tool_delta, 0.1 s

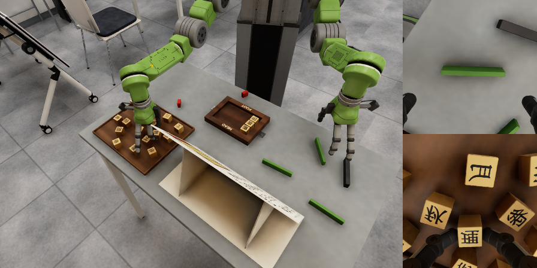R -232 749 636, 0 100 0, 17 0 99, 126, tips 18 -100 131, 18 104 128, -18 19 147, -18 -20 147. L 374 687 544, 0 100 0, -2 0 -100, 126, tips 18 99 131, 18 -104 128, -18 -67 147, -18 67 147. Base. Camera 782, -5 77 64, 100 6 0

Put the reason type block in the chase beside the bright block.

R500500500t500501501i500500500m500493499r500504499 L500500500500500500500t500500500i500500500m500500500r500500500 B500500500
